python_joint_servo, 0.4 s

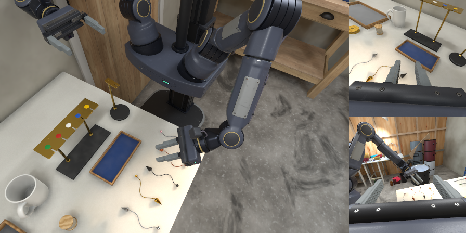R joints 10 20 7 103 67 77 61, 445 -56 1145, 3 100 -7, 100 -4 -3, 110. L joints 21 29 -14 104 69 55 46, 518 270 928, 55 -68 -49, -76 -65 3, 31. Torso joints 478. Camera 738 402 1527, -50 -24 -83, -55 83 9
right.servo_j([0.173, 0.343, 0.125, 1.797, 1.165, 1.343, 1.066])
right.gripper.move(0.110)
left.servo_j([0.362, 0.511, -0.238, 1.823, 1.204, 0.967, 0.801])
left.gripper.move(0.031)
torso.move(0.478)

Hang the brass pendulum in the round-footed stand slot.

right.servo_j([0.173, 0.342, 0.125, 1.798, 1.165, 1.344, 1.066])
left.servo_j([0.286, 0.750, -0.228, 1.584, 1.114, 0.914, 0.860])
left.gripper.move(0.028)
